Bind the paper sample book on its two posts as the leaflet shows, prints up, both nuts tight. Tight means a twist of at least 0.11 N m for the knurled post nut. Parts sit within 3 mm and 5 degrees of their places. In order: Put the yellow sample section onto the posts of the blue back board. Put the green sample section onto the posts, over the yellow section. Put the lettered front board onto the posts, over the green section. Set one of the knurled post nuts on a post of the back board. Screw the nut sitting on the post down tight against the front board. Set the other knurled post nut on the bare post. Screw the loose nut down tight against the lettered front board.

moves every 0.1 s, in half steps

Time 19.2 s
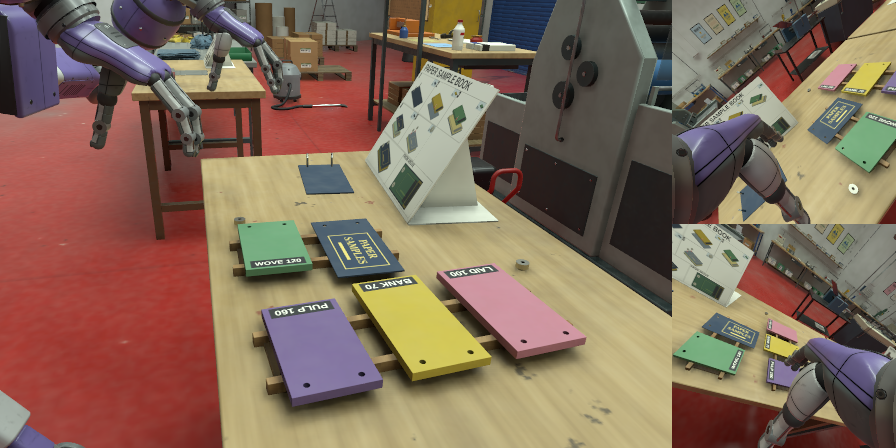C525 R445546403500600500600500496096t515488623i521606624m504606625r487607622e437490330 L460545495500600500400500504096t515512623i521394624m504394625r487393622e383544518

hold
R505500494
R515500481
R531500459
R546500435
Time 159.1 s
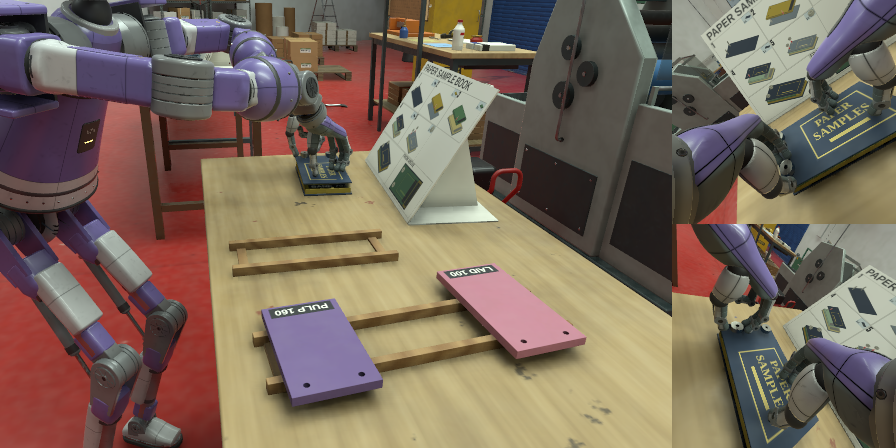C525 R498597537501600500566499575045t515517624i521577626m504577625r488578622e443539456 L485596568500600499405500470026t514474625i523433625m506433625r490460566e433533632

L504500501502386500500e614470419
L502502500502386500500
L502498500502386500500e582486416
L500500500502402502500
L500500498502444502500
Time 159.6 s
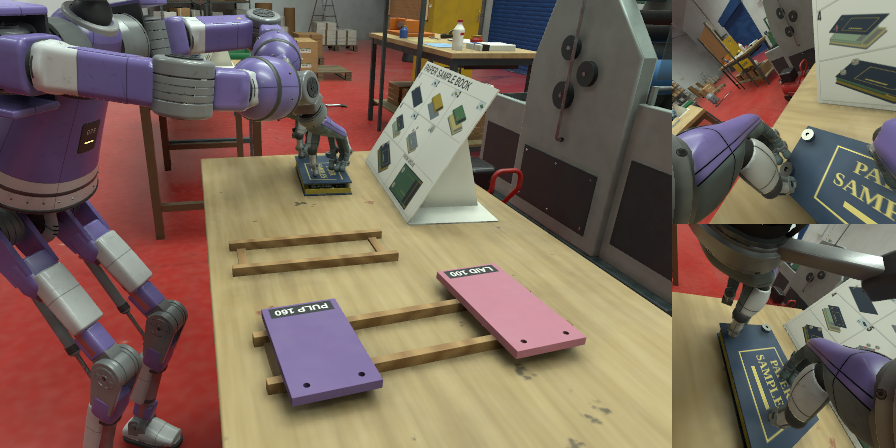C525 R498597537500600500566500575045t515517624i521576625m504577625r488578622e443539456 L486596568501600500467500406026t514474625i523433625m506433625r490460566e455528614

Rm501500501 L500502500
Rt500501501i500500501
hold
Lt501495500i501504500m501504500
Rm500501500 Lt501494500m501505500
Ri500501500 Li500505500m500505500
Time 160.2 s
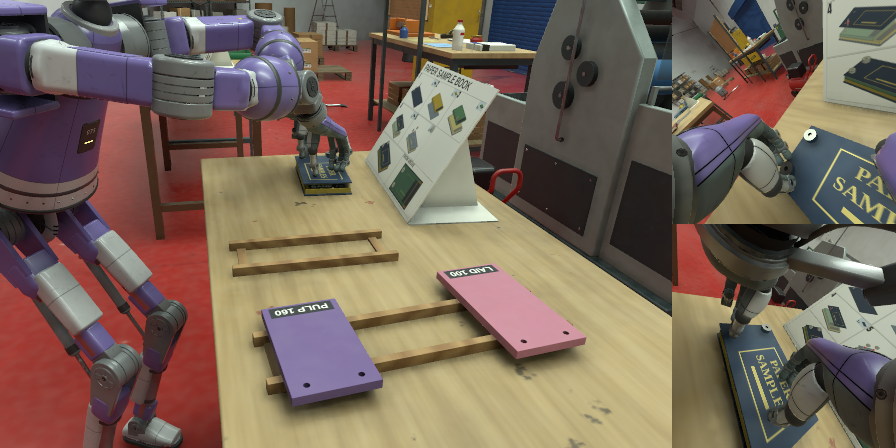C525 R498597537500600500566500575044t515517625i521576626m504577626r488578622e443539456 L485596568500600500470500405020t515471625i524435625m507436625r490460566e457528612

Lt500498499i500501500m500501500
Rt500501500 Lt501490497i499503499m499503498r500500499
Lt501486495i499504498m500504497r500500497
Rt499500499i500501499 L502502500500516500500t501488496m500504498
L502502502500558500500t501483495i499505499m500506498r500500497
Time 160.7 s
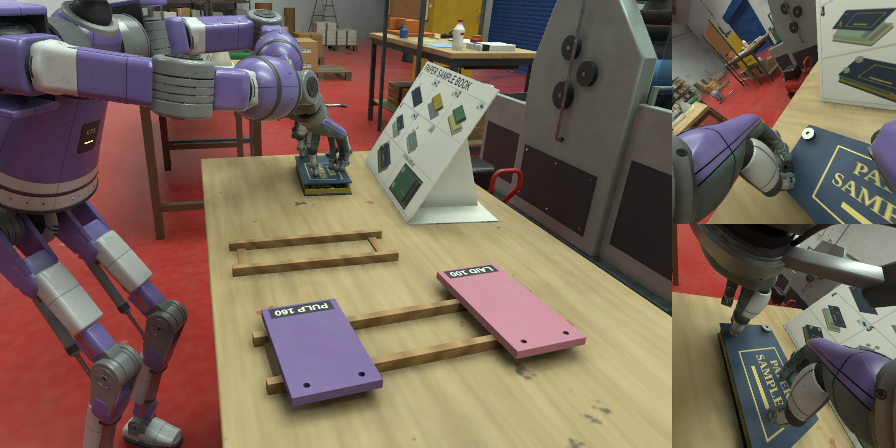C525 R498597537500600500566500575045t515517625i521577625m504577625r488578622e443539456 L485597568500600500461500408014t515468624i523439624m506438624r490460563e456529612

L503500505500596500500t502479493i499508498m499509497r500500497e446496560
Rm499500500 L501500504500612500500t503474490i499510497m499511496
L502500502500614500500t502472488i499510496m499510495r500500497
Rm500499500 L502500502500614500500t501474489i498511496m500511495r500499497
L502500502500614498500t500476491i498510497m500510496
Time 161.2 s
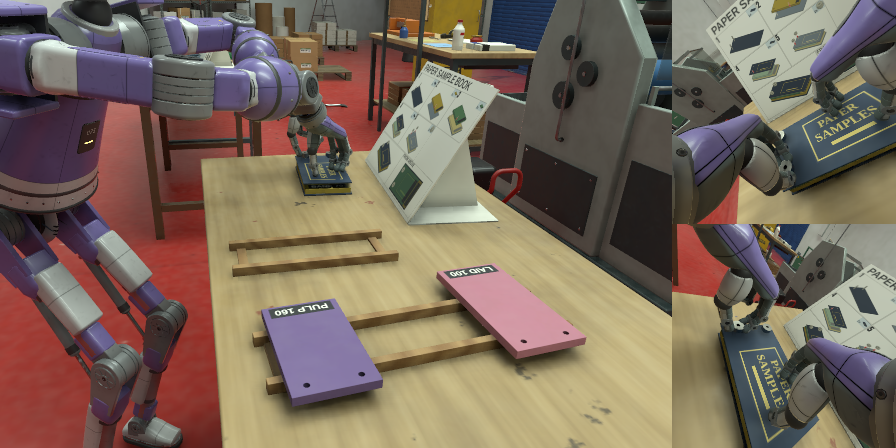C525 R498597537500600500566500575045t515517624i521577625m504577625r488578622e443539456 L485597568499600500401499483012t517467624i523440624m505439624r490459559e436531631

Ri500499501 L502500502498608498500t500478492i498509497m500509496r500499497
L502500502498602500500t500480493m500508497
Rt500500501m500499501 L502500502498594500500t499483494i499508497m500507497r500499498
L502502502498588500500t499485495i499507498
L502502502498584500500t499486495i499506498m500506497r500499499
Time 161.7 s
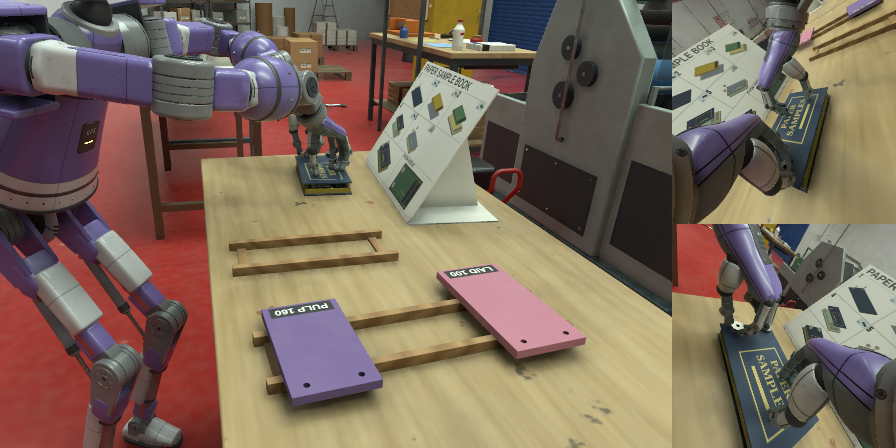C525 R498597537500600500566500575045t515517625i521577626m504576626r488578622e443539456 L485596568499600500423499564013t516467624i523439625m505438625r490458556e418535639

Rm500501500 L504500503500580500500t499486496i499506498
L504500501500582500500i499507498m500508498
L502502500498586500500t499484495i499508498m500509497
Rt500499500 L502500500498594500500
L502500500500602500500t499485495i499507498m500508497
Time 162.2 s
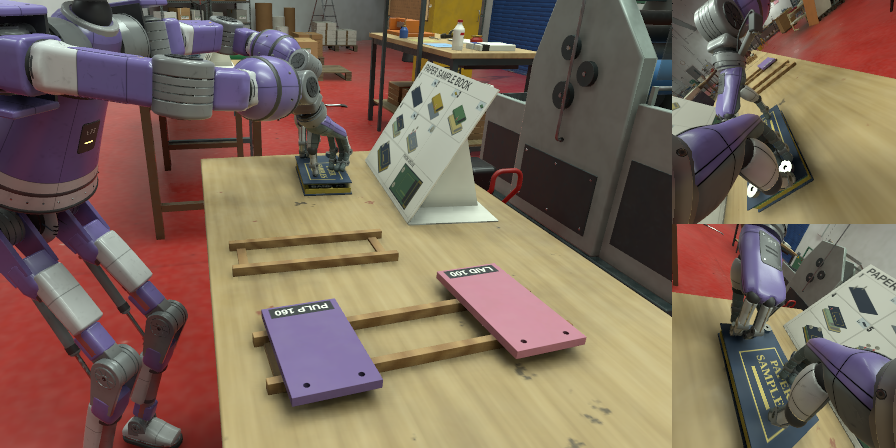C525 R498597537500600500566500575045t515517625i521577626m504577625r488578622e443539456 L485596568500600500492500600013t515467624i523439625m506438625r490457555e427534635

L502502498500610500500t500487496i499506498m500507497e586482455
L502502498500612500500t500488496i499505498
L502500500500612500500m501506498
Ri500501500 L502500498500612500500t500489497e580486431
L502500498502614500500t500488496
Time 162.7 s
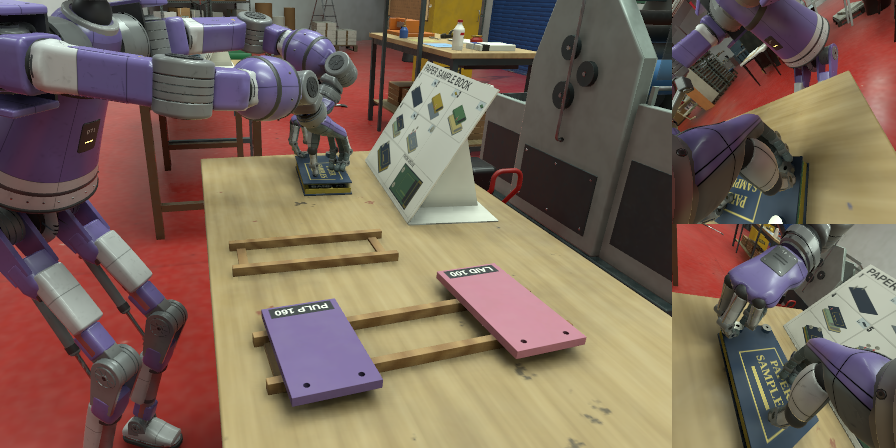C525 R498597537500600500566500575045t515517625i521576626m504577625r488578622e443539456 L486596568500600499581500559014t515468624i523440625m507438625r490457555e448530621

L500500498502612500500t500487496i500504499
L500502500502616500500e553488435
L500500500502612500500
L500500500502616498500e532482452
Rt500499500 L500500500502600498500t500488496i499503499m499505498
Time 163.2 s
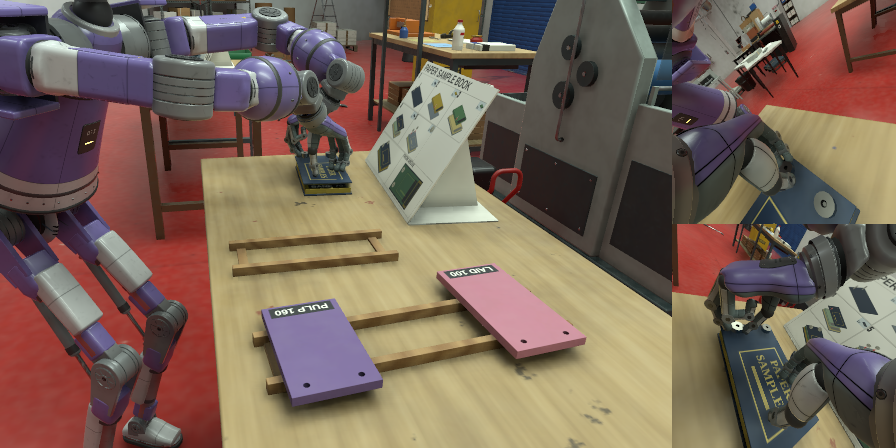C525 R498597537500600500566500575045t515517624i521576625m504577625r488578622e443539456 L485596568500600499592500460014t515469624i524440625m507439625r490457555e461527606

L500500500502560498500
Li499502499
Li499503499
L502500500500500500500t500486496i499504499
Ri499502500 Lt500485495i499505498m500506497
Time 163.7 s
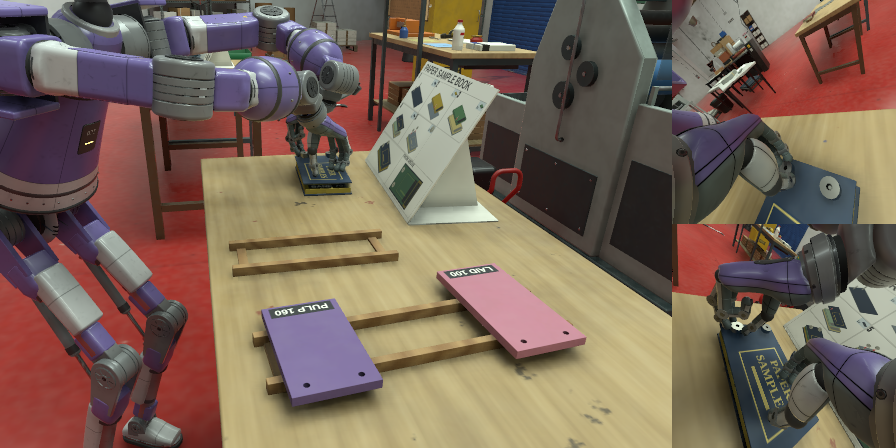C525 R498597537500600500566500575045t515517624i521576625m504577625r488578622e443540456 L486596568499600500584500445014t515468624i523439625m506439625r490457555e462526604

Lm500507497
L500500502500498498500t500490497i500504499m500505498
L498502502500494498500t500498500i500501500m500501500
L498502500500480500500t500501500i500499500m500499500
Ri500501500 L500502500500442500500t500501500i500498500m500498500e492504513
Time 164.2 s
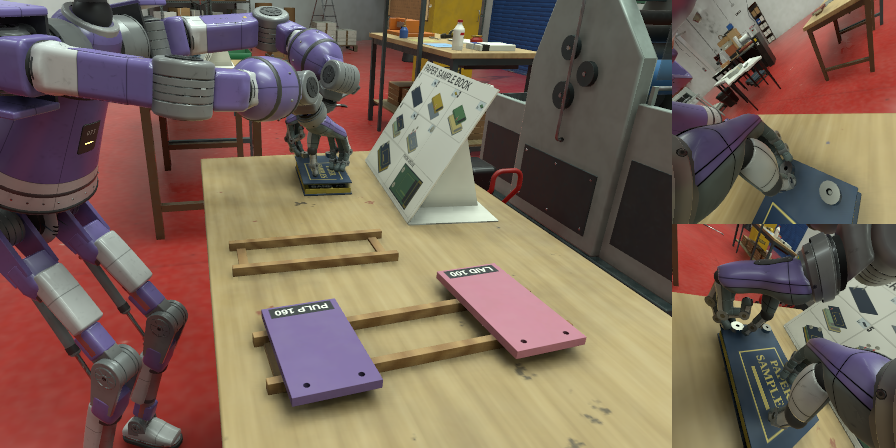C525 R498597537500600500566500575045t515517624i520577625m504577625r488578622e443540456 L485596568500600500589500455017t515470625i523439625m506438625r490457555e462527605

L500502500500406500500t500501499i500497500m500497500
Rt500499500 L502502502500388500500t500502499i500497500m500497500e471508544
L500502502500386500500t500503500i500496500m500496500
Rt500501500 L502500500500388500500t501503500i500497500e452506559
Rt500500501 L502500500498388500500t500502500r500501502
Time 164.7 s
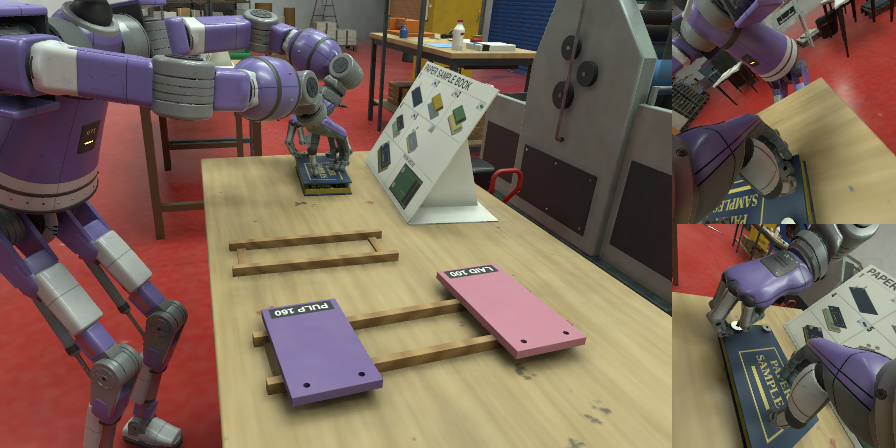C525 R498597537500600500566500575046t515517624i521577625m504577625r488578622e443539456 L485597568500600501585500552025t515474624i524434625m506433625r490457555e453529616

Rt500500501i501501500 L502502500498390500500t500501500r500501505
Rt500501500 L500502502500390500500i500499500r500501505
Rt500499500i501500500 L500500500500388500500r500501505
Ri500499500 L502500500498388498500r500501505
L502500500498392498500r500501505
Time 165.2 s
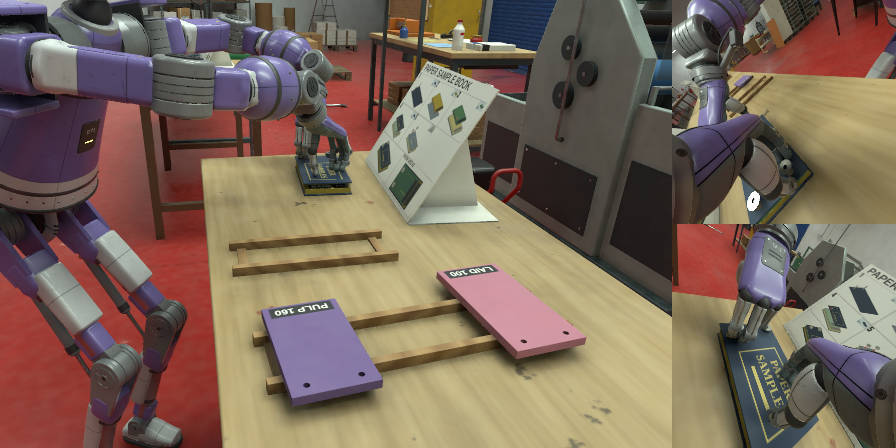C525 R498597537500600500566500575046t515517624i521578625m504577625r488578622e443539456 L485597568499600501500499600026t515474624i524433625m506433625r490459563e433532632

L500500500500398498500
L500500498500408498500
L500500498498412498500e451514517
Rt500501500i499499501 L500500500498414500500
Rt500501500i499498501 L500500500500416500500
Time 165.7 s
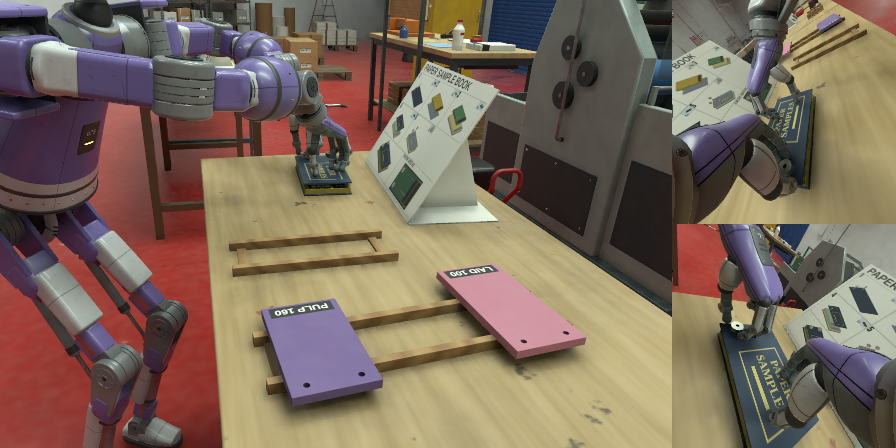C525 R498597537500600500566500575046t515517624i521577626m504577625r488578622e443540456 L485597568500600500427500568026t515474624i524433625m506433625r490460566e418535638

L502500498500416500500
L502500498500412500500
Ri500499500 L504498499498408498500
L504500501498398498500e576486469
Ri500499499 L504500501500394500500e601476451
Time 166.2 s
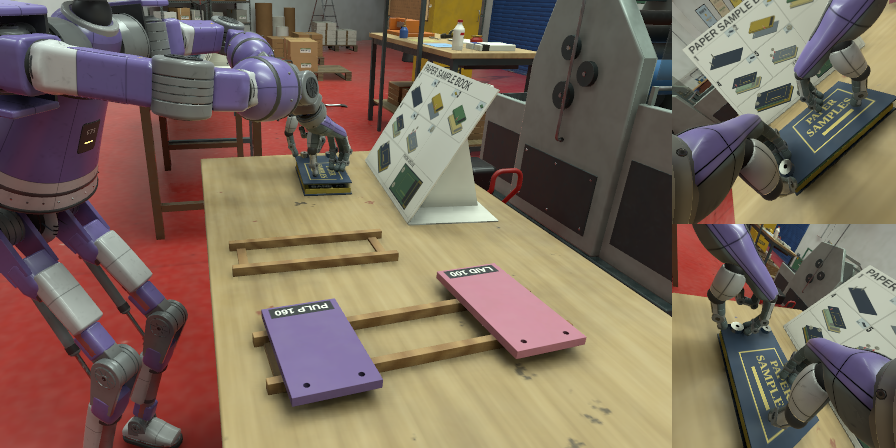C525 R498597537501600500566499575046t515517624i521577626m504577625r488578622e443539456 L485597568500600499400500490026t515474624i524433625m506433625r490460566e427534635

L504500501502390500500
L502500500502386500500e614472421
Rm500499500 L502502500502386500500
L502500500502386500500
L500502498502402502500
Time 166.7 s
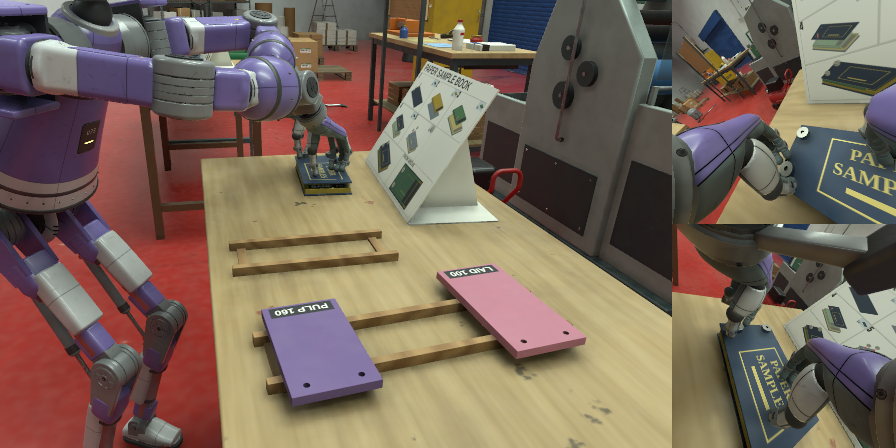C525 R498597537500600500566500575045t515517624i521576625m504578625r488578622e443539456 L485597568501600499456500410026t515474624i524433625m506433625r490460566e453529617

L500500498502446502500
hold
Ri500501500
Rm500498500
Rt501500500 Lt500497500i500502500m500504500
Lt500496500i500503500
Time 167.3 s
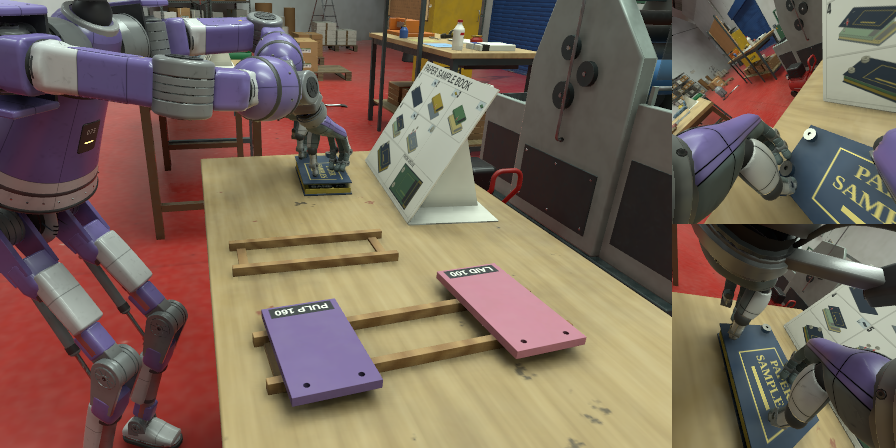C525 R498597537500600500566500575045t515517624i521576625m504577625r488578622e443539456 L485597568501600500470500405025t515474624i524433625m506434625r490460566e456530612

Ri500501501 Lm500505500
Lt500497500i500503500m500504500
Lt500497500i500503500
Rt500501501 Lt500497500
Rm500501500 Lt500499499i500499500
Lt501490497i499503499m500506498r500500498
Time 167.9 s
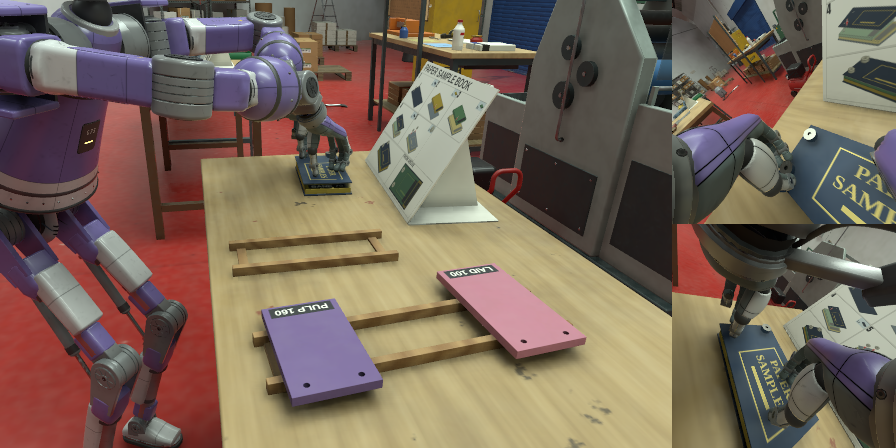C525 R498597537500600500566500575044t515517625i521576626m504576625r488578622e443539456 L485596568501600500469500405017t515470624i524437625m506439625r490460566e456530612

Lt502482494i499507498m499509496r500500497
Lt502481494i499508498m499510496
L502502502500516500500t502481494i499508498m499510496r500500497e493492509
Rt500499500 L502502502500558500500m500509496r500500497
L502502502500596502500t501482494
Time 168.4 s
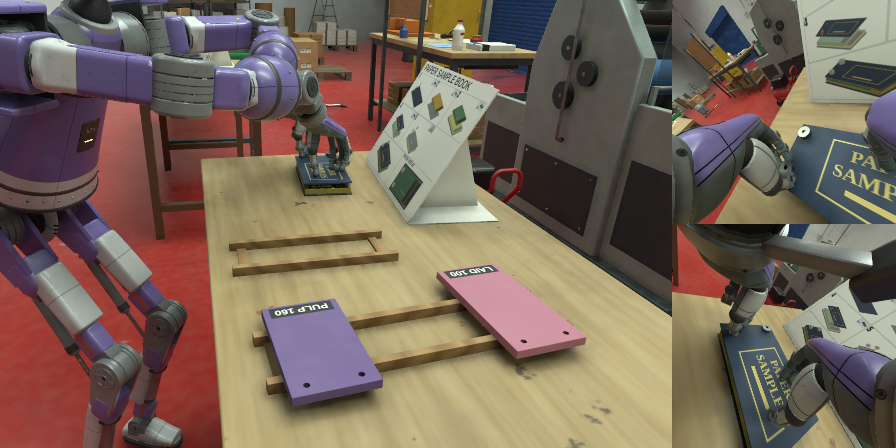C525 R498597537500600500566500575044t515517625i521577626m504577625r488578622e443539456 L485597568500600500445500417012t516467624i523439625m505441625r490459561e454529615

L502500502500612502500t500481493r500500497
L502500500500614500500
Ri501501499 L500502500500612498500t500483494r500499497
L500500500498610500500t500484495i499506498m500507497
Rt500499499 L500500502498602500500t500486495e401522549
